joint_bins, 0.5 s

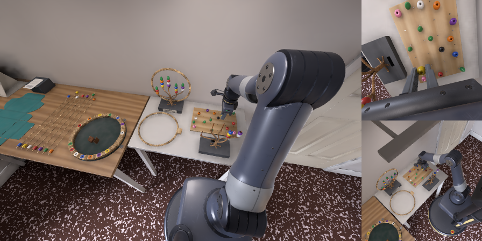R joints -3 35 88 0 57 94, 508 23 138, 0 0 -100, 100 -2 0, 19. Torso joints 498. Base. Camera 13 168 714, 58 12 -81, 20 -98 0

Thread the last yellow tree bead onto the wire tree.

105 74 146 127 164 177 21 128 128 128 128
